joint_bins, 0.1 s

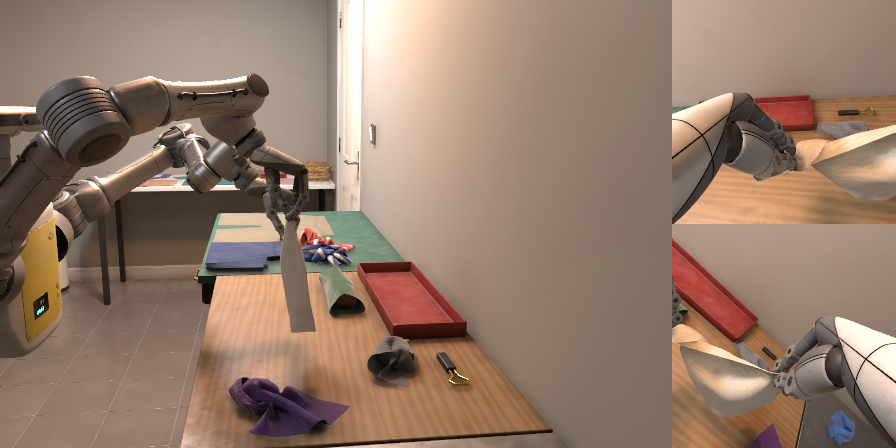R joints 130 56 -101 87 -82 68 -131, 645 -89 330, 8 -8 -99, 99 11 7, 0, tips 19 52 133, 27 59 137, 3 48 134, -11 50 131. L joints 106 65 -86 125 67 -68 121, 644 83 248, 16 -42 -89, -94 -35 0, 0, tips 17 -45 135, 27 -55 136, 9 -54 137, -12 -51 132. Torso joints 553. Base. Camera 601 -1314 571, 11 97 -21, 99 -11 1

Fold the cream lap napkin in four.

132 122 126 125 124 133 129 0 128 128 128 128 128 128 128 128 128 128 128 128 120 131 130 131 116 137 136 0 128 128 128 128 128 128 128 128 128 128 128 128 128 128 128 128
